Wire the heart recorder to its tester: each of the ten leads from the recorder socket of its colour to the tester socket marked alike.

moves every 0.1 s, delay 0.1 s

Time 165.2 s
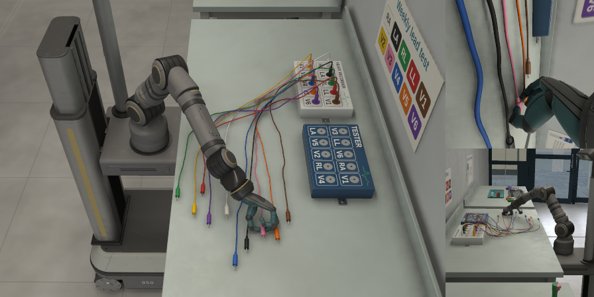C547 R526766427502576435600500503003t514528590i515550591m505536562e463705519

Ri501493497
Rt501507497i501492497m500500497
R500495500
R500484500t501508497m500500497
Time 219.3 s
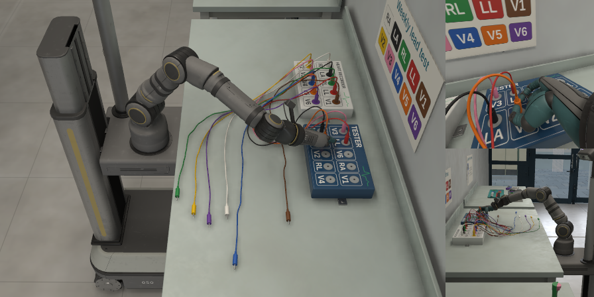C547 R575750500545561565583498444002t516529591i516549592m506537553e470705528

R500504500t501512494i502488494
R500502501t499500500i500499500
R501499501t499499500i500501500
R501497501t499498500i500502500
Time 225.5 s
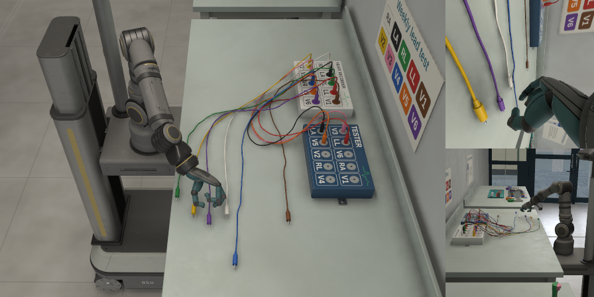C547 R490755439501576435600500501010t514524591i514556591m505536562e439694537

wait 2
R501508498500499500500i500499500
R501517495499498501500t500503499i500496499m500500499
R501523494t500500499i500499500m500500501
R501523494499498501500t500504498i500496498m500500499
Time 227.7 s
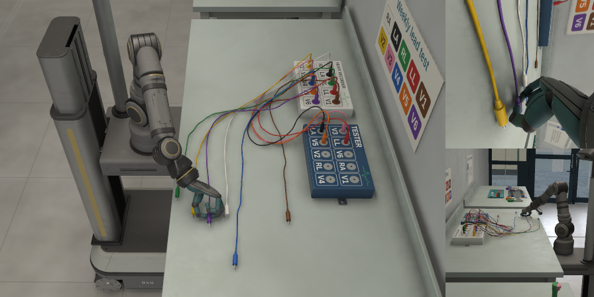C547 R491762437503575434600500504002t515529590i516549591m505536556e443695533

R524463510511504496500t500503499i500496499
R541468516518507493500m500501498
R555475522524510491500
R564481526527512489500
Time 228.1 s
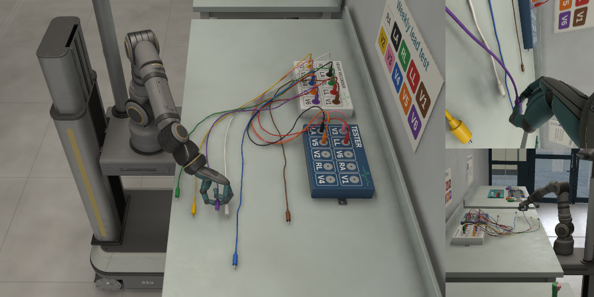C547 R501752441504585447600494498002t515528590i515549592m505537554e444694534

R567484528529513489500t501504498i501496498
R567485528530513488500t501505498i501495497m500501499e533508494
R567485528530512488500t501506497i501494497
R567486528530512488500t500507497i501493496
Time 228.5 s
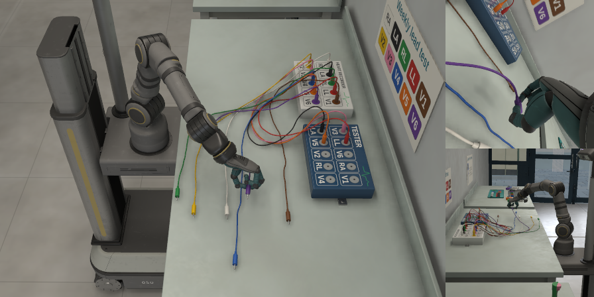C547 R522747451510597476597486480003t515528590i515549591m505538553e454697532

R567486528530512488500t501508496i502492496
R567487528530513488500
R567487528530513488500t501509496i502491496
R566488529530513488500i501491495
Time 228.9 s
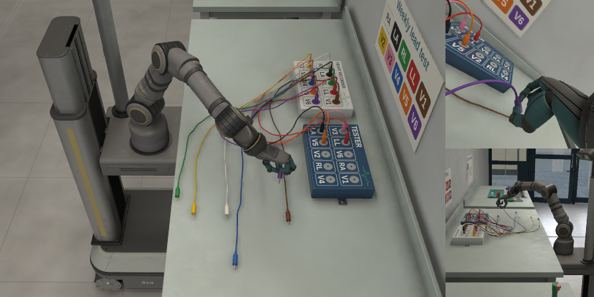C547 R544743462521598507591483462002t515528590i517549592m505538553e464702529

R566488528530512487500
R566489529530512487500
R564490528529512488500
R561494527528512488500
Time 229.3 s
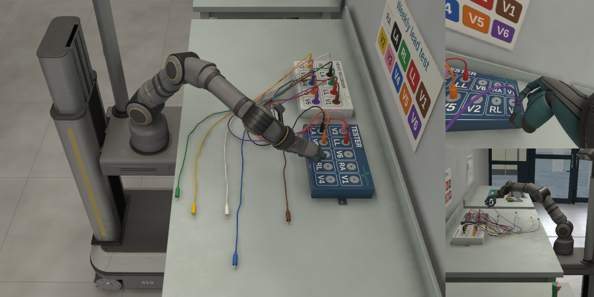C547 R566739472535587534583488445002t514529590i517549592m505538553e474709526

R554501525526511489500
R546510521523510490500
R535516517519508492500
R525519513514506494500
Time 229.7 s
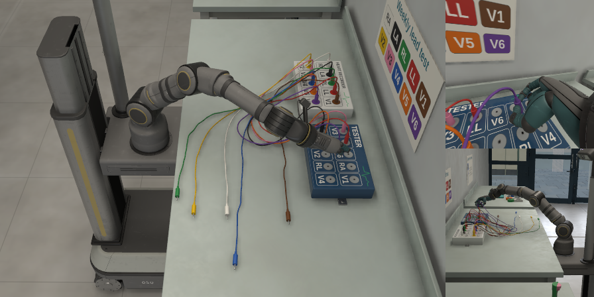C547 R582740480549571551575496434002t514529590i516549592m505538553e480715524

R517516509510504496500t502508497i500492496
R510512506507503497500t502505498i500495497
R506507503t502504499i500496498
R503504502
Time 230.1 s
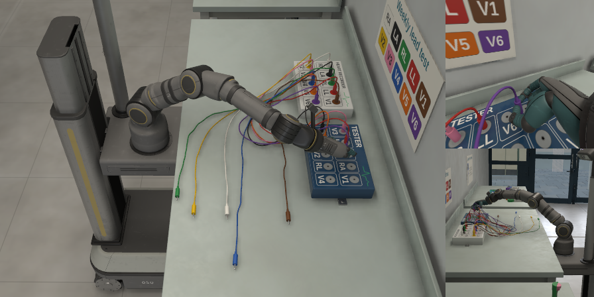C547 R587744483553564555572500431003t515528590i515549592m505538553e482717524

hold
Rm500500501
hold
hold
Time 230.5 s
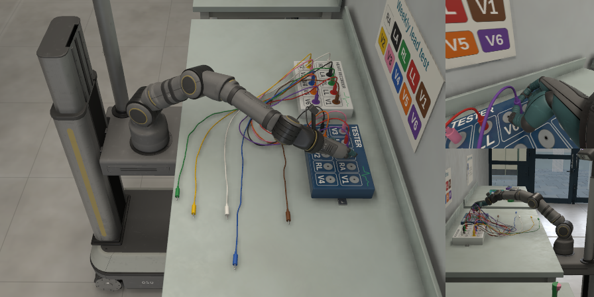C547 R587745483554564555572500431003t516528591i515549592m505538554e482717524

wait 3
R505501506502500497500
R511502512503500494500
R514504515504500493500
R513505514503500494500
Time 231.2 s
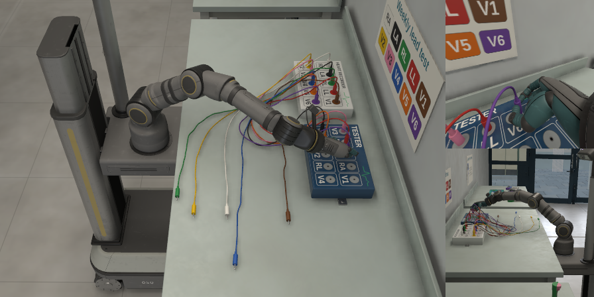C547 R590745486557559557572498431003t516528591i515549592m505538554e482717525

R508506509502500496500
R504506505
R501505502
R500505500
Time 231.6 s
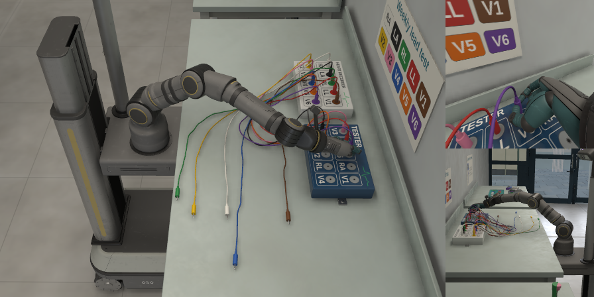C547 R592747488558557558572497431003t516528591i515549592m505538554e482717525

R500505499
R500505499
R500505500t500504498
R500504500
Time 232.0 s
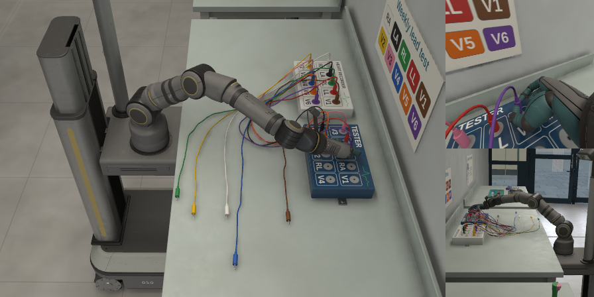C547 R592749488559557558572497430003t516528591i515549592m505538554e482717525

R500503500
Rt500505498
Rt500506497i501495497
Rt500507497i501494497m500500499
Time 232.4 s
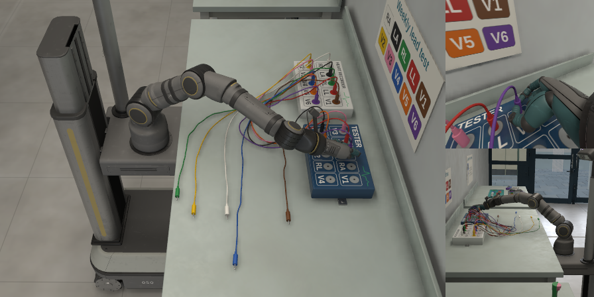C547 R592749488559557558572497430003t516528590i515549592m505538554e482717525

Rt500508496i501493496
Rt500509496i502492496
Ri502491495
hold
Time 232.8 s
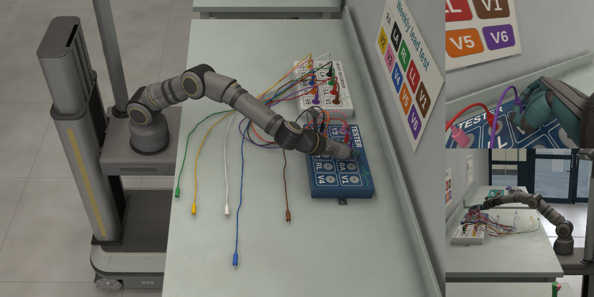C547 R592749488559557558572497430002t516528590i516549592m505538553e482717525

R501502500t501515492i502486491m500500501
R501504501t502521487i504481486
R501507501t502522486
R501509501i505480486
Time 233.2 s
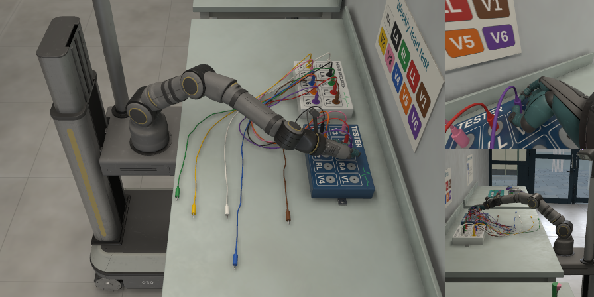C547 R592749488559557558572497430002t516528590i515549591m505538553e482717525

R501509501m500500499
Rt502522485i505480485
R500504501t500512494i502489494
R501502501t499500500i500499500m500500501
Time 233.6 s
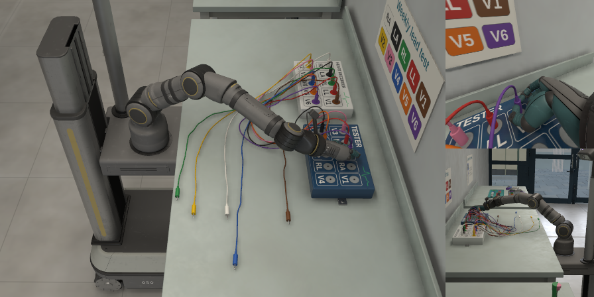C547 R592750488559557558572496430002t516529591i515549592m505538553e483717525

R501499501t500499500i500501500m500500501
R501497501t500498500i500502500
R501493500t500497500i500502500
R500487500i500502500
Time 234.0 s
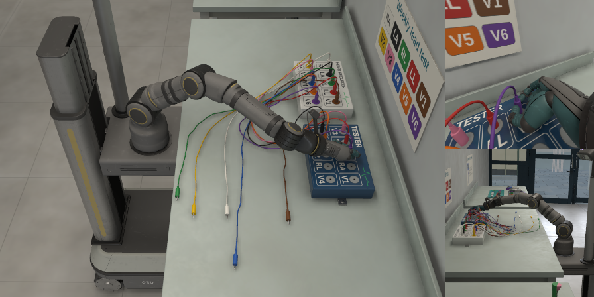C547 R592749488559557558572497430006t516526591i515551592m505538554e483717525

R500486499t498503500i500499500m500499506e501500503
Rt499506498i501496498m500499508
Rt500512495i502490495m500499505
Rt500501499i500499499m500500504
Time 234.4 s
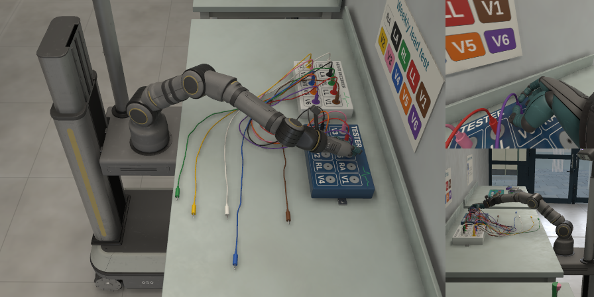C547 R592746488559557558572497430000t515531589i516547590m505537560e483717526

Rt500498501i499503502
hold
hold
R500501501i500499500
R500503501t500506498i501494497m500500499
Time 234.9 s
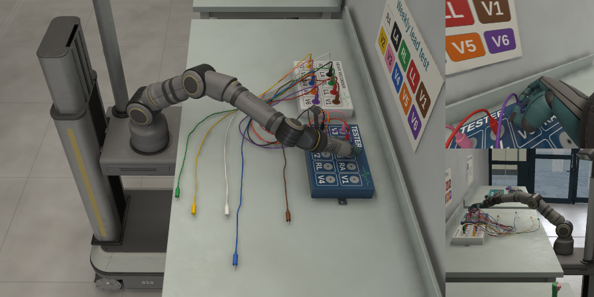C547 R592747488559557558572497430002t515529590i515550592m505537562e483717526

R501504501t500502500i500498500m500500501
R501506500t500506497i501495497m500500499
R501508500t501510495i502491495m500500497
R501510500t501514492i503487492m500500497
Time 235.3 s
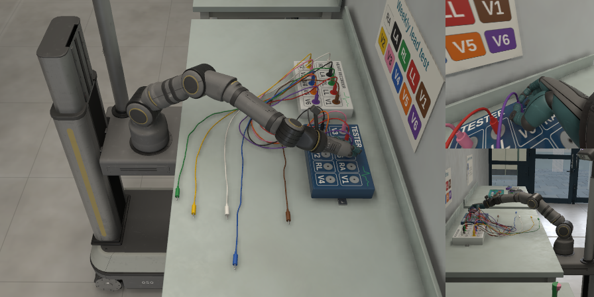C547 R592747488559556558572496431000t516532589i516548591m505537561e483717526

R501511500m500500497
R501512500i501488493m500500497
R501513500t500512493i502489494
R501513500t500512494i502489495m500500497
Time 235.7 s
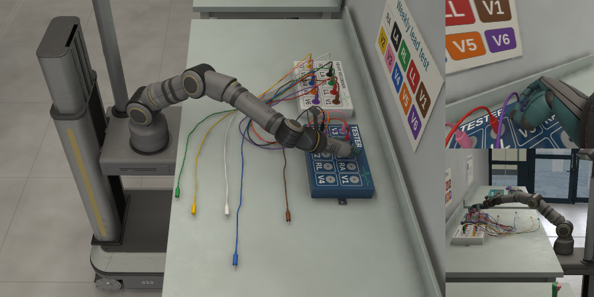C547 R592748489559556558572496431000t517532589i517547590m505537557e483717526

hold
hold
Ri502489494m500500498
R501508500
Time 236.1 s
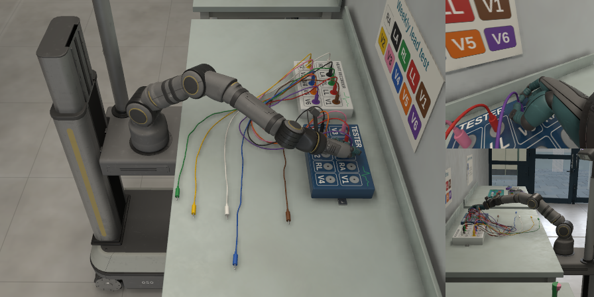C547 R592748489559556558572496431000t517532589i516547590m505537554e483718525

R501504500t499507496i501493497m500500501
R500500499t499498500i500502500m500498503
R500499499t498492502i499507502m500500505
Rt498491502i499509502m500500504
Rt498491502i499509502m500500503
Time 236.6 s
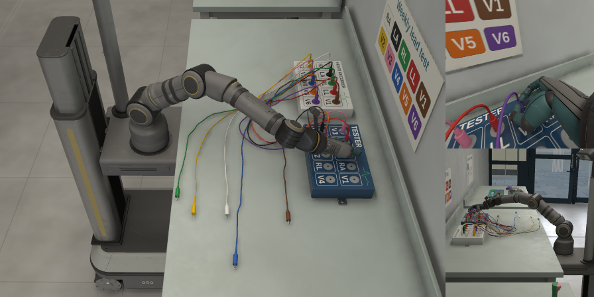C547 R592748488558557558572497431005t515527590i515553591m505536558e483718526

R499498499t499496500i499503500m500500504
R493491493
R486483486t500501500i500499500
R475474478498499501500t500501500
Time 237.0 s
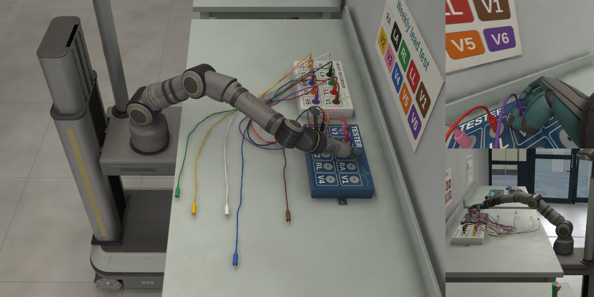C547 R591746487559557558572497430010t514523591i514556592m505536562e482717525

R466471474495498502500
R454474474488496505500
R443481476481494508500
R436489479475492511500
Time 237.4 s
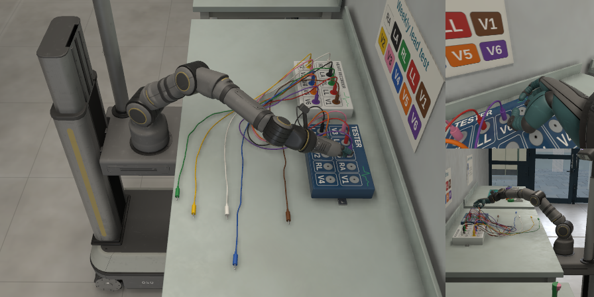C547 R578738478554565553574493433010t514524591i514556592m505536562e476711524

R433494482472490513500
R432498483471490514500
R432500485470489514500
R432501485470489514500
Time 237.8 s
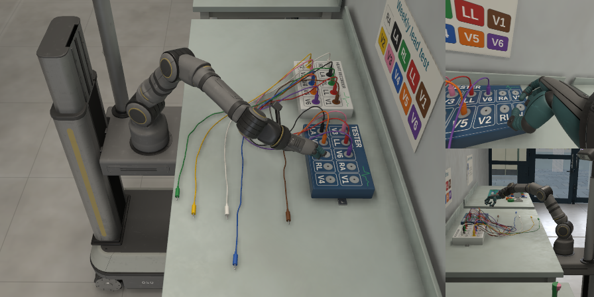C547 R553738471538587531583483447010t514524591i514556592m505536562e465702529

R433501486470489514500
R433501486470490515500
R433501486470490515500
R433502486470490515500
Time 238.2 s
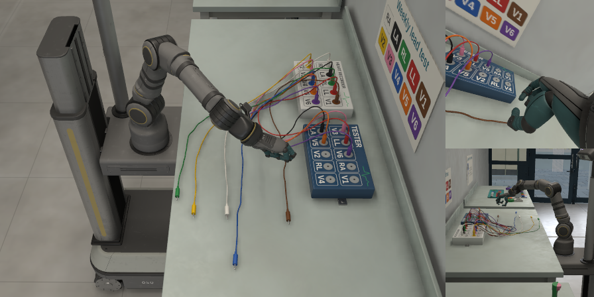C547 R534738466524597507590481461010t514524591i514556592m505536562e452696534

R433502486470490514500
R433503486470489514500
R433503486470490514500
R433503485470490514500
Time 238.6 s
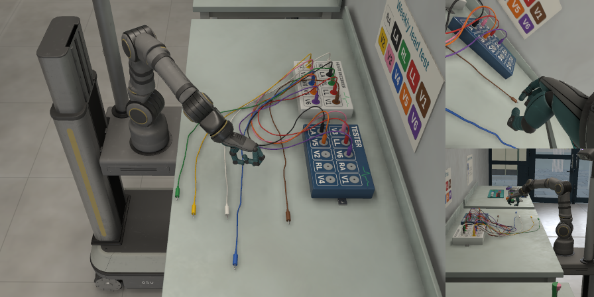C547 R511739461510596476596484478010t514524591i514556592m505536562e437693539

R433504485470490514500e448504517
R434508484471490514500
R438514484472490514500
R450525482478493511500
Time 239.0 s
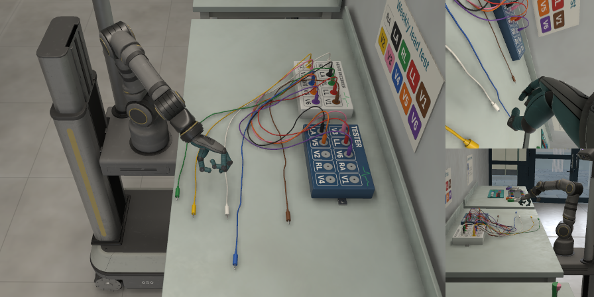C547 R489741454501584446600493493010t514524591i514556592m505536562e420695545

R464535482484495508500
R481537484
R492532487
R498523491
